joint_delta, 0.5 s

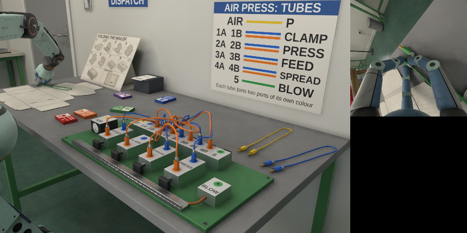R joints -31 77 41 54 45 83, 559 539 1, -1 71 -70, 1 -70 -71, 14, tips 0 -19 147, 11 -1 144, -14 0 147. Torso joints 292. Base. Camera -435 -1025 406, 79 51 -34, 54 -84 0

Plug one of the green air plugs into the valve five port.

R497458534494503510491t500500500i488494493m511497496 B500500500
